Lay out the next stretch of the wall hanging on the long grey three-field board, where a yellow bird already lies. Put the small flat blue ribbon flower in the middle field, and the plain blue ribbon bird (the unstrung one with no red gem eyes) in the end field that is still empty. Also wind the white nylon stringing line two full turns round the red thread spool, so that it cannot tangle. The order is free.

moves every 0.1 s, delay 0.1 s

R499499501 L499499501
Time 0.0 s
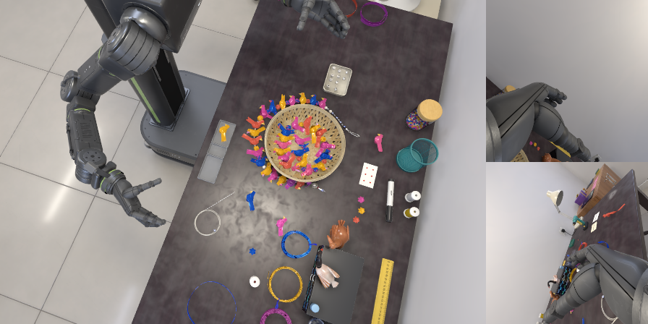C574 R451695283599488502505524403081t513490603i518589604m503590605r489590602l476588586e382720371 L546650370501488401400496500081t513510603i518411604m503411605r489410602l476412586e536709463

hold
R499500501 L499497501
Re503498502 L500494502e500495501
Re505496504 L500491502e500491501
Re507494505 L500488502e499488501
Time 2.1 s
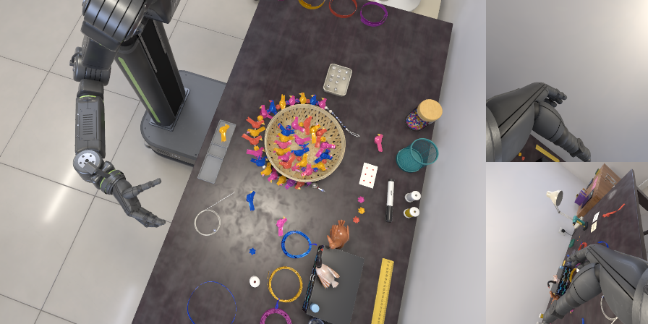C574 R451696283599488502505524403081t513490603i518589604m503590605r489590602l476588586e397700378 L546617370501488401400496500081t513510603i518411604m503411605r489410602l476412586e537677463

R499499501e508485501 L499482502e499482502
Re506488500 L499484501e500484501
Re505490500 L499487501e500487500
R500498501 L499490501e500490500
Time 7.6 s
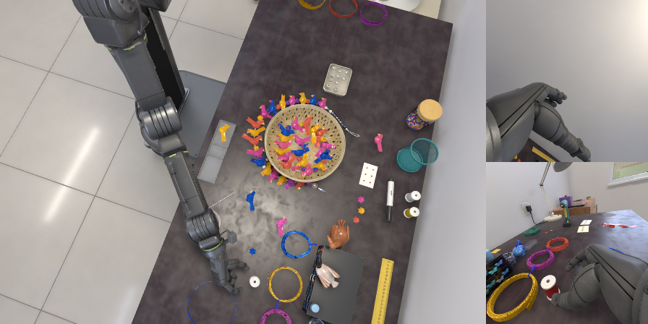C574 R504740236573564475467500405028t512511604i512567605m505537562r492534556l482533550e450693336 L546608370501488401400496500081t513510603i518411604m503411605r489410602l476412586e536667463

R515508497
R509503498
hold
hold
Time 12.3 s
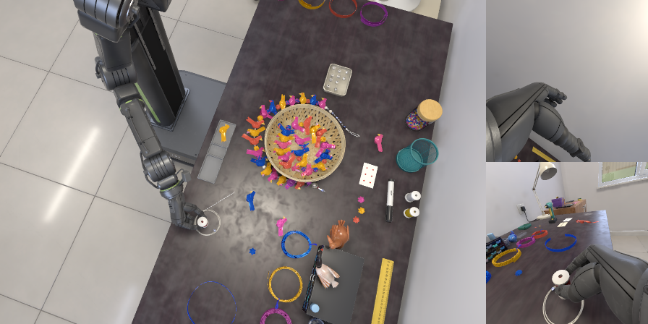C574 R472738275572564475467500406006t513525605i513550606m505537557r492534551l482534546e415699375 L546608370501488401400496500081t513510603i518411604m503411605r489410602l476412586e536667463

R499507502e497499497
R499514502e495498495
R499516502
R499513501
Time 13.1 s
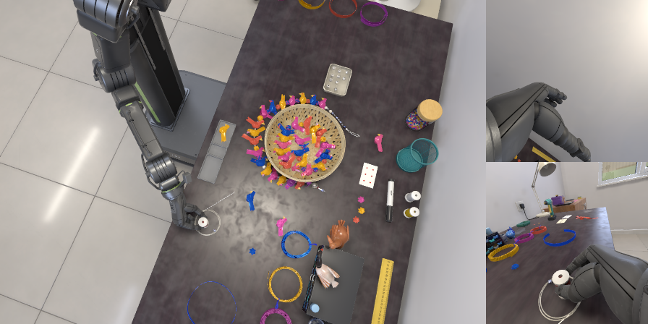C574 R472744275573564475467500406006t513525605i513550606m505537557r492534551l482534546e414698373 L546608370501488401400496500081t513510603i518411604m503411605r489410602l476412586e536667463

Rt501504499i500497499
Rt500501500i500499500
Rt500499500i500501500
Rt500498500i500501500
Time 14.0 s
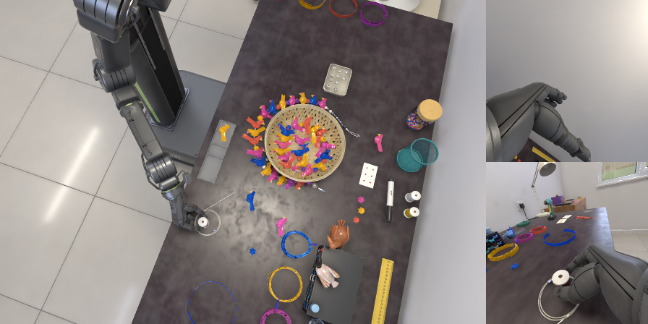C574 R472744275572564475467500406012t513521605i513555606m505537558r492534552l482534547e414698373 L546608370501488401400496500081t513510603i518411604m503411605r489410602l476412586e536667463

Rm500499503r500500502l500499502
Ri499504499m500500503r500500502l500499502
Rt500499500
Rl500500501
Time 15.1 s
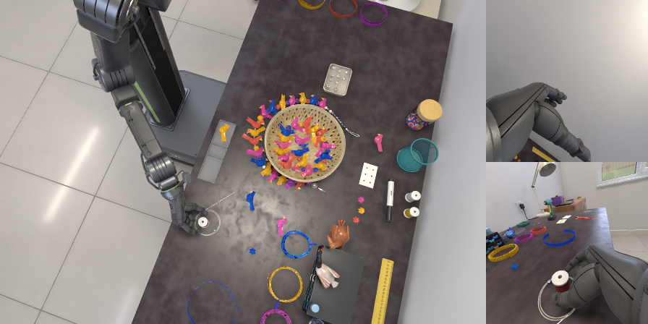C574 R471743276572564475467500406027t513511605i512567605m505537562r492534555l482533550e414698373 L546608370501488401400496500081t513510603i518411604m503411605r489410602l476412586e536667463

R482483507500498500500t500503499i500497500
R491483506500492500500t500506499i501495500
R503484503500485500500t501519496i502482497m500500498r500500499l500500499
R512486502500480500500t500504500i500497500m499500500r500500501l501500500
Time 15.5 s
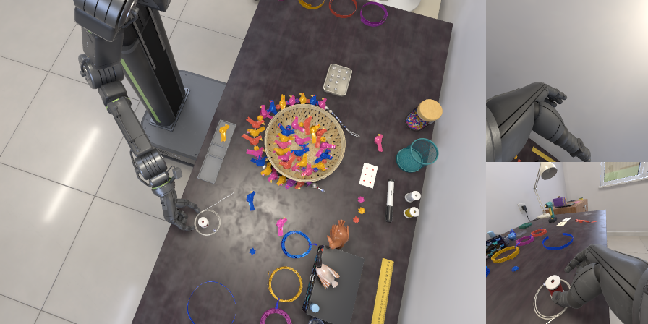C574 R467738278573564478472500404021t513516604i513563605m505537562r492534555l482533550e406695374 L546608371501488401400496500081t513510603i518411604m503411605r489410602l476412586e536667463

R516487501500479500500t500496501i500504501m500500501
R517488502500478500500m500500501r500500501l500500501
R518489503500478500500
R518492503501477500500
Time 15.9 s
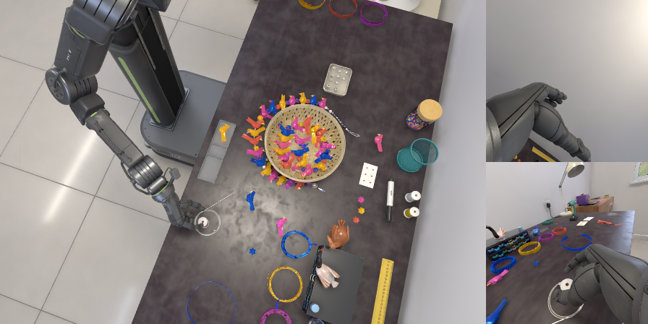C574 R473734278576564497497499400021t513516605i513563606m505537562r492534556l482533550e393687359 L546608370501488401400496500081t513510603i518411604m503411605r489410602l476412586e536667463

R519494502501478500500
R520496502500478500500
R521498502500478500500
R521499503500478500500
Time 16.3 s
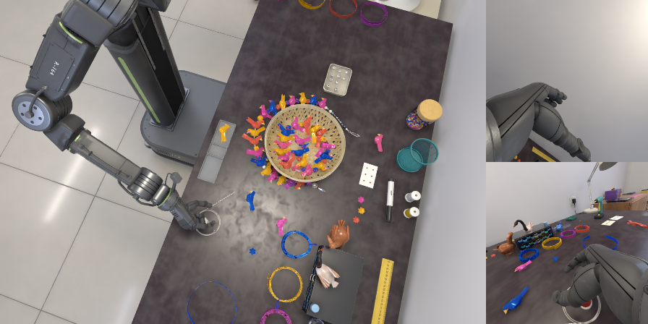C574 R480732280574564518524500403022t513515605i513563606m505537562r492534556l482533550e387672335 L546608370501488401400496500081t513510603i518411604m503411605r489410602l476412586e536667463

R520499503500478500500
R520499502500478500500
R520498502500478500500
R519498500500478500500
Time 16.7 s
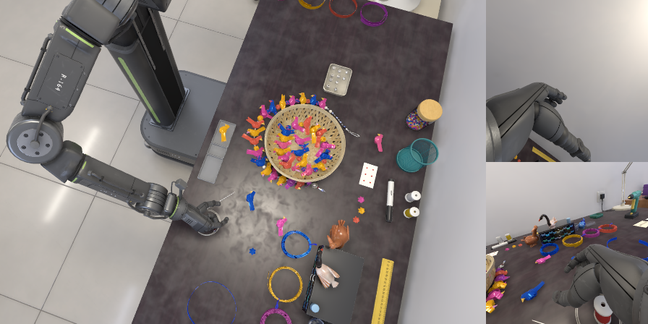C574 R488732281567564538549500413023t513515605i513563606m505537562r492534556l482533550e398655311 L546608370501488401400496500081t513510603i518411604m503411605r489410602l476412586e536667463

R518499500500479501500
R517502500500479501500
R517506502500478501500
R517509503500478501500
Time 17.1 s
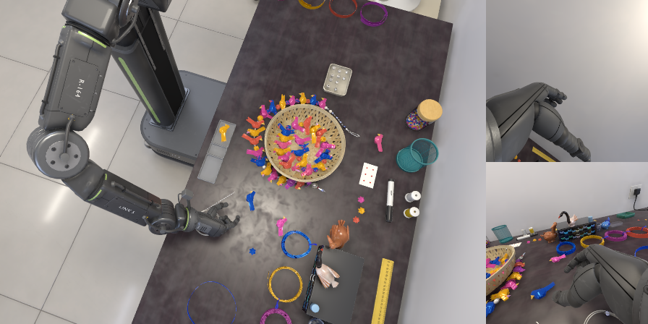C574 R494732281557564552568499426023t513515605i513563606m505537562r492534556l482533550e412649301 L546608370501488401400496500081t513510603i518411604m503411605r489410602l476412586e536667463

R518510503500478501500
R518511503500478501500
R518511503499479501500
R512507503499486501500
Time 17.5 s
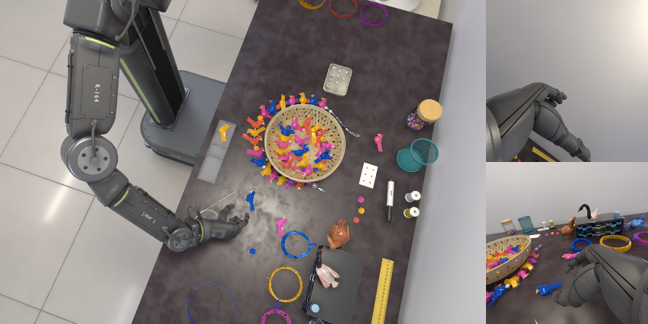C574 R501737282539564567587500450023t513515605i513563606m505537562r492534556l482533550e424657301 L546608370501488401400496500081t513510603i518411604m503411605r489410602l476412586e536667463

R506502503
R501500502500498500500
hold
hold
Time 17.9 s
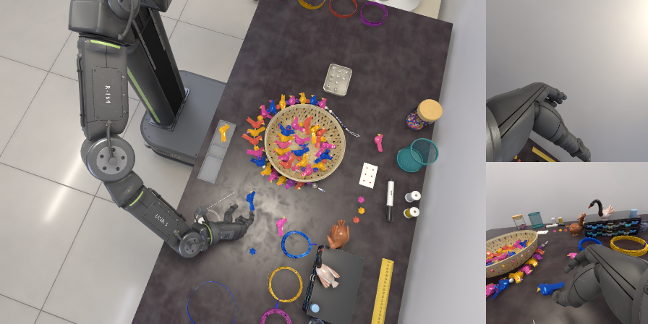C574 R503738283532564570591500459023t513515605i513563606m505537562r492534556l482533550e431662302 L546608370501488401400496500081t513510603i518411604m503411605r489410602l476412586e536667463

hold
R502503508498501501500
R505507515497501501500
R509512524496502502500
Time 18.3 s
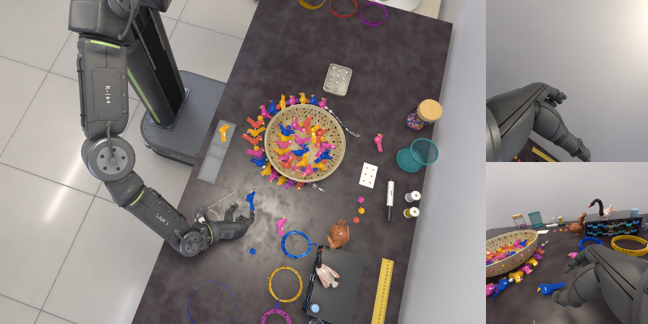C574 R504739284532565569591500458023t513515605i513563606m505537562r492534556l482533550e431662302 L546608370501488401400496500081t513510603i518411604m503411605r489410602l476412586e536667463

R511516528495502502500
R509518525496502502500
R506518517497501501500
R503515510
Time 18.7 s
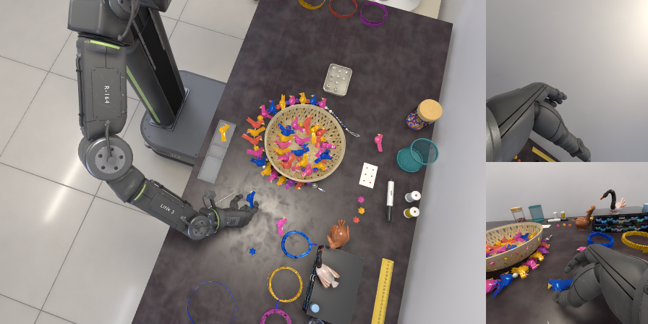C574 R507745292532569565590500456023t513515605i513563606m505537562r492534556l482533550e429663303 L546608370501488401400496500081t513510603i518411604m503411605r489410602l476412586e536667463

R501512505
R500507503
hold
Ri499500500
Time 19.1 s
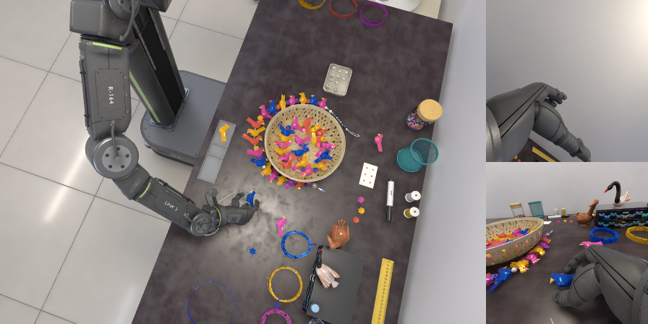C574 R508749294532569565590500456023t514515605i513563606m505537562r492534556l482533550e431667305 L546608370501488401400496500081t513510603i518411604m503411605r489410602l476412586e536667463

hold
Rt499500500
hold
R499500501t498501500
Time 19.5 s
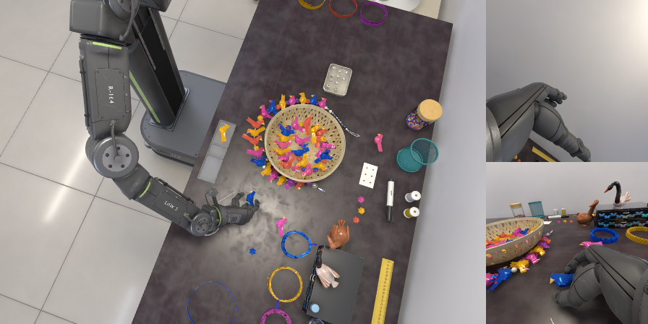C574 R508749294532569564590500456023t514515605i513563606m505537562r492534556l482533550e431667305 L546608370501488401400496500081t513510603i518411604m503411605r489410602l476412586e536667463

R499499501t498503500i499497500
Rt499506500i499494500
hold
Rt500505500i500493500
Rt500505500i500493500
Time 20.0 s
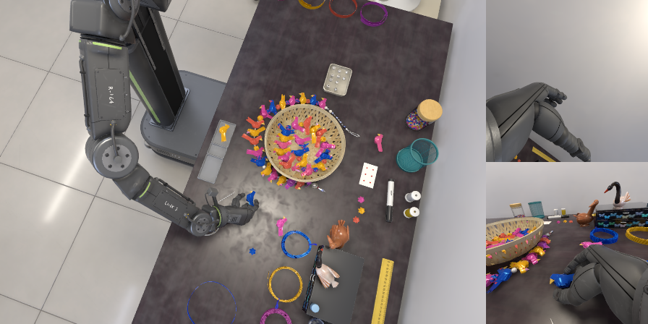C574 R508749294532569564590500456018t513518605i513561606m505536562r492534556l482533550e431667305 L546608370501488401400496500081t513510603i518411604m503411605r489410602l476412586e536667463

Rt500505500i501492500
Rt500505500i501492500
Rt499502499i500495498
Rt500505498i500493497m500500499r500500498l500500498
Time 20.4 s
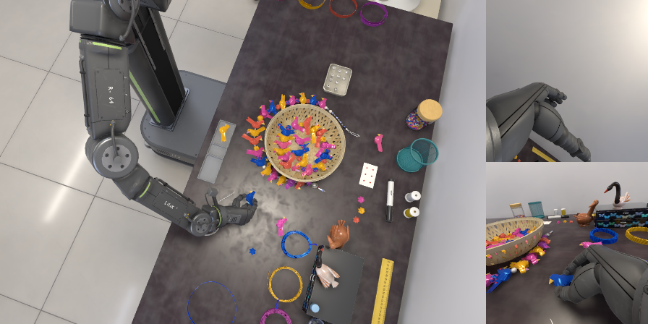C574 R508749294532570564590500456010t513523605i513555607m505536562r492534556l482533550e431667305 L546608370501488401400496500081t513510603i518411604m503411605r489410602l476412586e536667463

Rm500500497l501500498
Rt500505499i501495499r500500497
Rm500500497l501501498
hold
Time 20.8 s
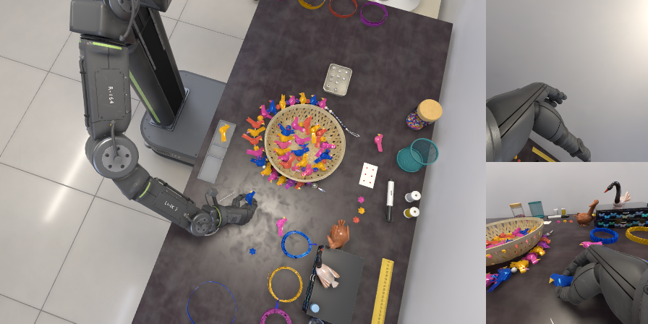C574 R508749294532570564590500456010t513522604i513553605m505537560r492534554l482533549e431667305 L546608370501488401400496500081t513510603i518411604m503411605r489410602l476412586e536667463

Rm500500498r500501498
R500498502
R499491502
R496483504500501500500
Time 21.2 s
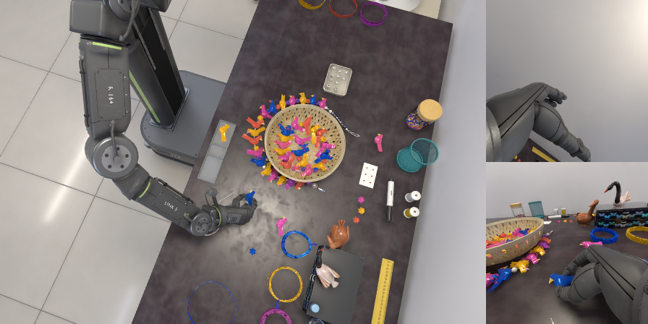C574 R508749294532569565590500456010t513522605i513554606m505537558r492535551l483534547e431666305 L546608370501488401400496500081t513510603i518411604m503411605r489410602l476412586e536667463

R483475513502505499500
R469471526504509497500
R456477537504512497500
R451486543504513498500
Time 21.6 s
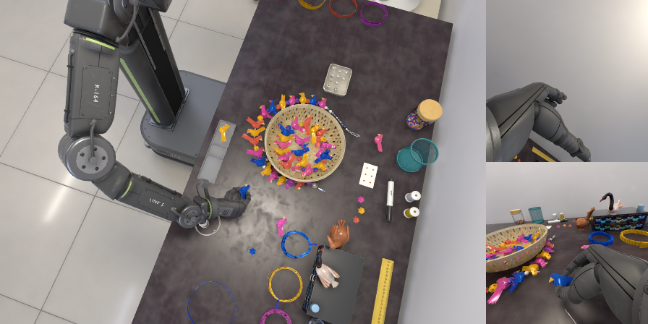C574 R501741299538567564586499450010t513522605i513553606m505537557r492535551l483534547e421659302 L546608370501488401400496500081t513510603i518411604m503411605r489410602l476412586e536667463

R449497546501514500500e441493523
R449502544499514502500
R454505537497513502500
R462506527497510502500
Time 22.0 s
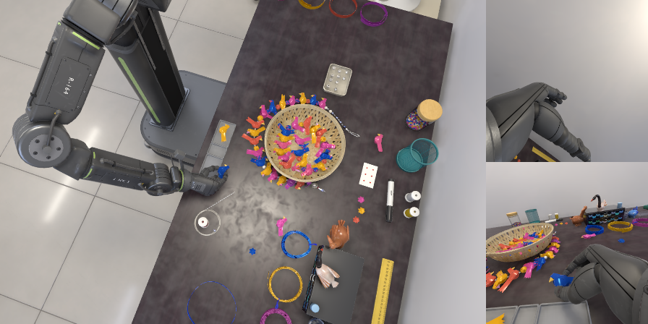C574 R486740313546567558578500437010t513522605i513553606m505537557r492535551l483534547e401654308 L546608370501488401400496500081t513510603i518411604m503411605r489410602l476412586e536667464

R476505516497507501500
R489503508499503501500
hold
hold
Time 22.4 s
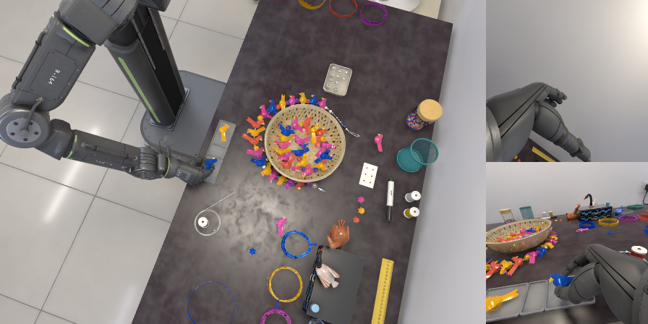C574 R476741319550570551571500430010t513522605i513553606m505537557r492535551l483534547e388657320 L545608370501488401400496500081t513510603i518411604m503411605r489410602l476412586e536667463

hold
R502507501500494500500
R503514500500489500500
R502516498500490500500
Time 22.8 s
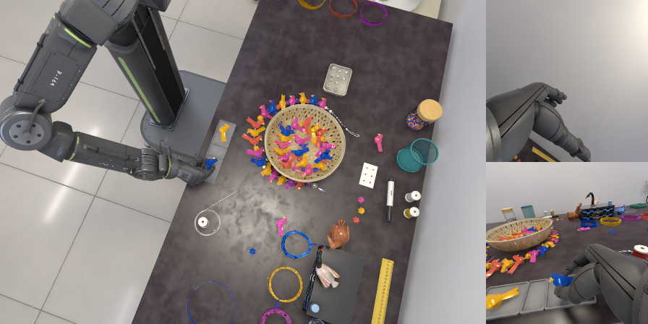C574 R477743320548569553574500433010t513522605i513553606m505537557r492535551l483534547e389657319 L545608370501488401400496500081t513510603i518411604m503411605r489410602l476412586e536667463

R501513497
R499507499499498500500
R499503501
hold
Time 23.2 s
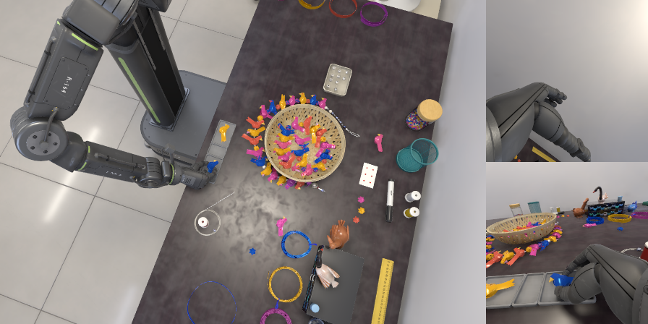C574 R477747319545569557579500438010t513522605i513553606m505537557r492535551l483534547e396658314 L546608370501488401400496500081t513510603i518411604m503411605r489410602l476412586e536667463

hold
R500499501
Rt501504499i500497499l500500499
Rt500501500i500499500l500500499
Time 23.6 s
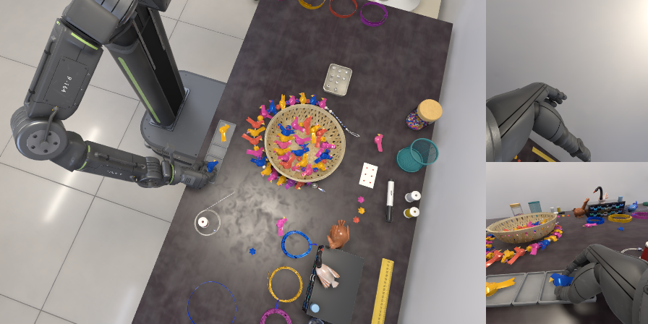C574 R477748319544570556579500438010t513522605i513553606m505537557r492535551l483534547e396659314 L546608370501488401400496500081t513510603i518411604m503411605r489410602l476412586e536667463

Rt500499500i500501500l500500501
Rt500498500i500501500l500500501
Rt500498500i500502500
Rt500497500i500503500
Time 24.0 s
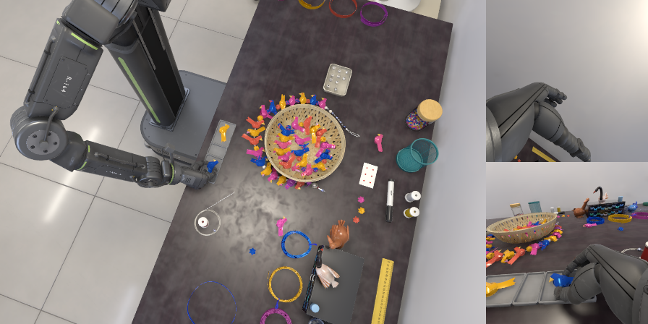C574 R477748319544570556579500438012t513521605i513555606m505537557r492535551l482534547e396659314 L546608370501488401400496500081t513510603i518411604m503411605r489410602l476412586e536667463

Rt500499500i500504500m500500501r500500501
Rt500501500i500502500m500500502r500500502l500500501
Rm500499503
Rm500499503l500500501
R499497501m500500502r500500502l500500501
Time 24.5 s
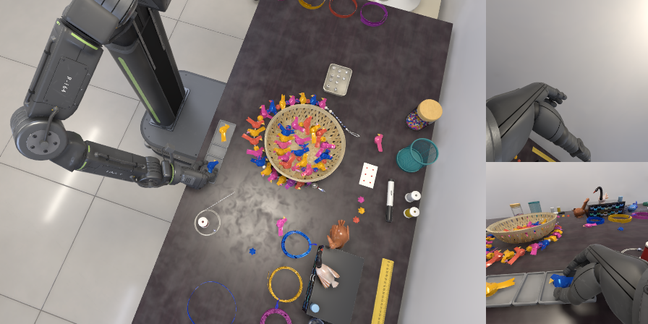C574 R477748319544570556579500438014t513521605i513558606m505536560r492535553l482534548e396659314 L546608370501488401400496500081t513510603i518411604m503411605r489410602l476412586e536667463

R500492501l500500501
R500485499500501500500t499498500i499501500m500501501
R502478492500504500500t499492500i499507500m500501501r500499501
R505474482500508500500t500487500i500512500l500499501
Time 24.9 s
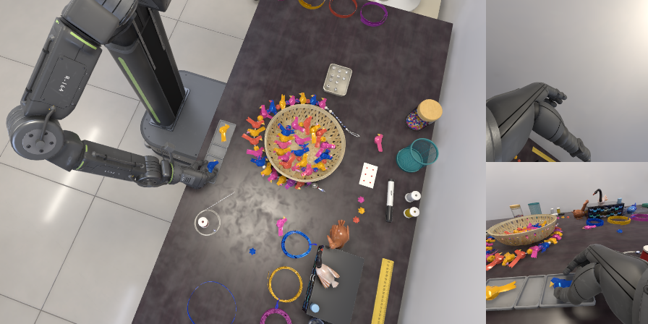C574 R477744318545570556578500438015t513520605i513559606m505536561r492535555l482534549e395657313 L546608370501488401400496500081t513510603i518411604m503411605r489410602l476412586e536667463

R510479469500512500500
R512486462500514500500
R509493470500511499500t500498500
R505497485
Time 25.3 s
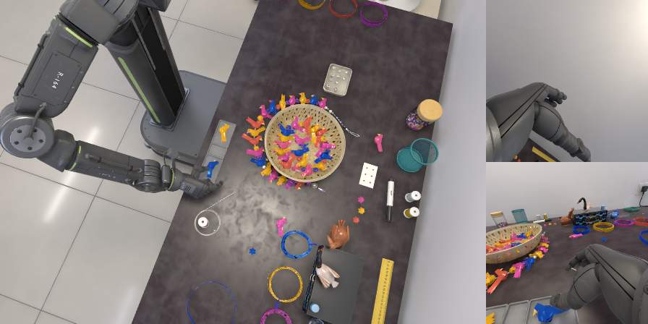C574 R481738307552570550569500427033t513508605i513570606m505537562r492534555l482533550e393653313 L546608370501488401400496500081t513510603i518411604m503411605r489410602l476412586e536667463

hold
hold
hold
R499499501
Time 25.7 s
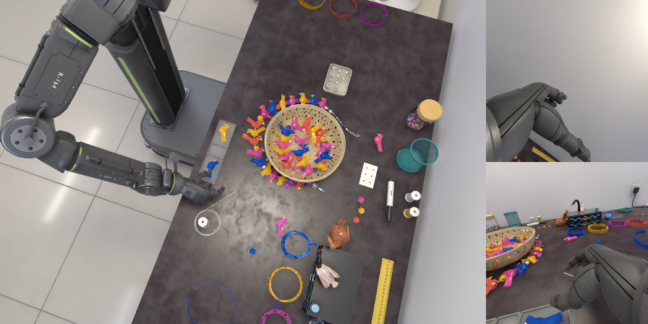C574 R482738305554569548567500425033t513508605i513570606m505537562r492534555l482533550e393654314 L546608370501488401400496500081t513510603i518411604m503411605r489410602l476412586e536667463

Rt500498500i500503500
Rt500492500i500509500
Rt500486500i500515499
Rt500484499i500515498
Rt500489498
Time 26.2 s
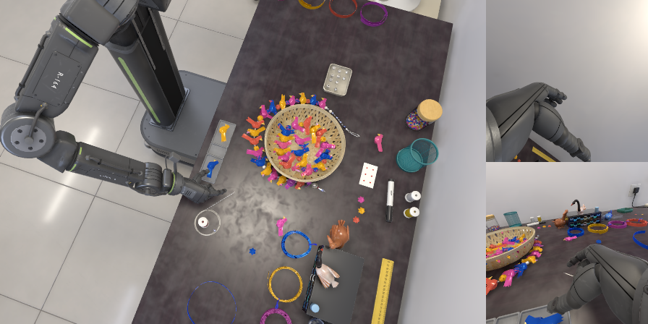C574 R482738305554569548567500425045t513501605i513579606m505537562r492534555l482533550e393654314 L546608370501488401400496500081t513510603i518411604m503411605r489410602l476412586e536667463

hold
hold
hold
R503496491500504500500t500507501i500498501
R506493479501509499500t500510498i500492501
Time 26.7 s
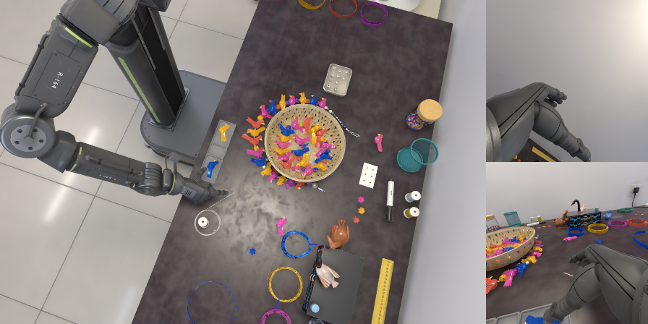C574 R482738305554569548567500425060t513490603i513589604m505537562r492534555l482533550e393654314 L546608370501488401400496500081t513510603i518411604m503411605r489410602l476412586e536667463

R511492464502514497500t500514493i500489496
R514493454502518496500t500513487i500489492
R516495447501520497500t500511489i500489487
R516497447501520499500t500511493i500490490
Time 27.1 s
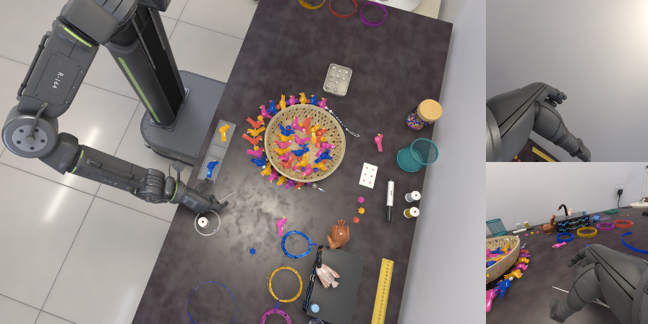C574 R485735294562567541555500417039t513505598i513576601m505537562r492534555l482533550e394657314 L546608370501488401400496500081t513510603i518411604m503411605r489410602l476412586e536667463

R515497454499518504500i500490494
R513497462497515511500t500504499i500495498
R512497467495512516500t501503500i501495500
R511498469495511518500t500502499i500497499
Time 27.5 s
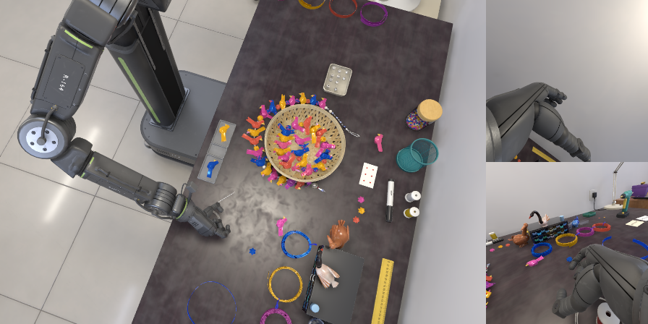C574 R491735278568568529538501407023t513515591i513565591m505537562r492534555l482533550e398664316 L546608370501488401400496500081t513510603i518411604m503411605r489410602l476412586e536667463

R511500470495511518500t501510497i502489496m500500498r500500498l501500499
R511503471495512518500t500501500i500499500m500500501r499500500l501500500
R511507472494512518500t501505499i501494499m500499500r499500500l500500499
R510510473494511518500t500496501i499505502m500500501r500500501l500500501
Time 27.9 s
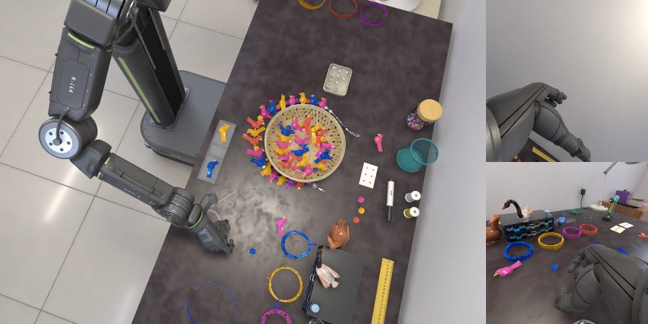C574 R495736264553584515523503403012t514522589i515556589m505537561r492534554l482533549e406673318 L546608370501488401400496500081t513510603i518411604m503411605r489410602l476412586e536667463

R509510478495510515500
R507508483496508512500
R504505491498505508500
hold
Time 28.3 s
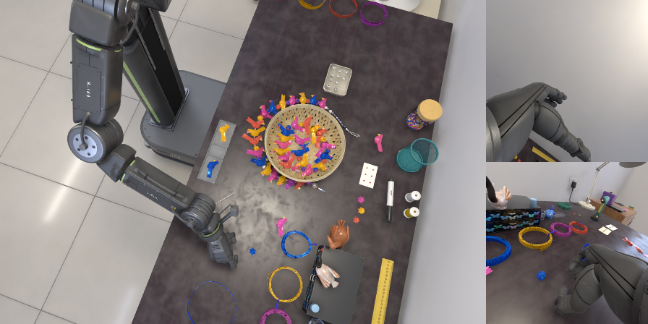C574 R498739256539592505511501401017t514519590i514560591m505537562r492534555l482533550e418678318 L546608370501488401400496500081t513510603i518411604m503411605r489410602l476412586e536667463

hold
hold
hold
R506503501499500502500
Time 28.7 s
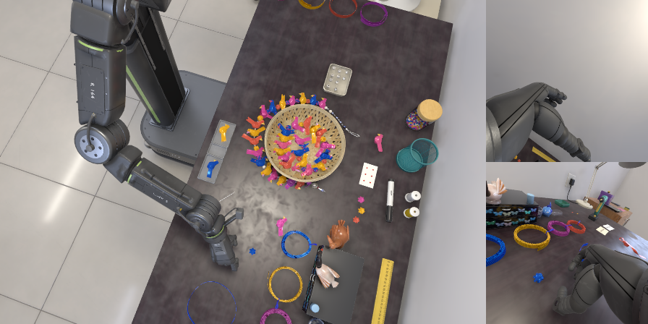C574 R498741254534594503508500400019t514518590i514561591m505537562r492534555l482533550e420679317 L546608370501488401400496500081t513510603i518411604m503411605r489410602l476412586e536667463

R514509502499500505500
R523515503499500509500
R529518503499500511500
R525519503499500509500
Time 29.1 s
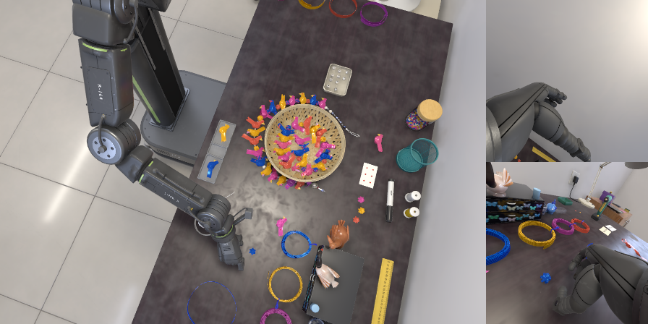C574 R503745255527596502508500400019t514518590i514561591m505537562r492534555l482533550e426681318 L546608370501488401400496500081t513510603i518411604m503411605r489410602l476412586e536667463

R517518502
R508515502
R503511502
R500506502
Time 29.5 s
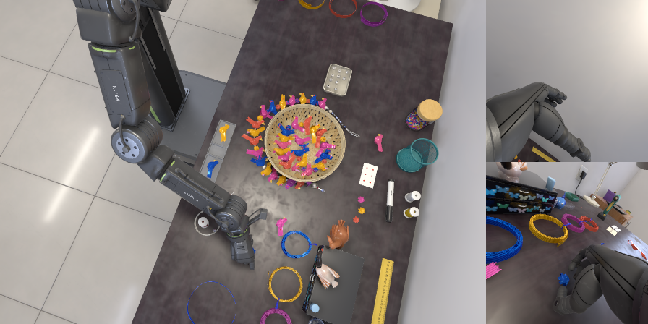C574 R509751255521598502509500400019t514518590i514561591m505537562r492534555l482533550e439683319 L546608370501488401400496500081t513510603i518411604m503411605r489410602l476412586e536667463

R500502501
R500500501
hold
hold
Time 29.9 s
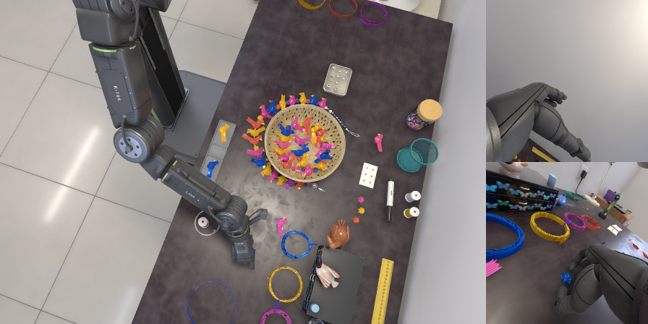C574 R510753255521598502509500400019t514518590i514561591m505537562r492534555l482533550e440684320 L546608370501488401400496500081t513510603i518411604m503411605r489410602l476412586e536667463

hold
Rt500502500i500498500
R500499501t501505500i501495500
hold
Ri500496500
Ri500496500
Ri500496501
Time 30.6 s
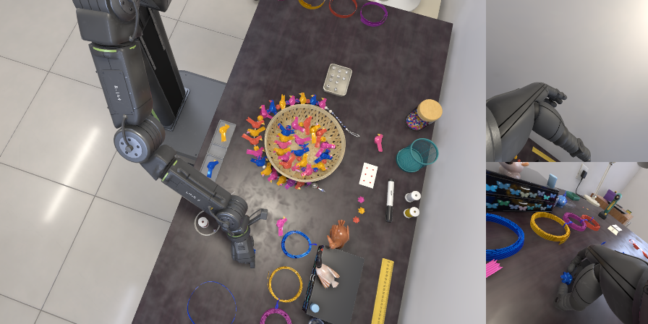C574 R510753255521598502509500400012t514522590i515557591m505537562r492534555l482533550e440684320 L546608370501488401400496500081t513510603i518411604m503411605r489410602l476412586e536667463

Rt500502500i501496500
Rt500503500i501495500
Rt499500500i500499500
Rt500501499i500498499m500500498r500500499l500500498
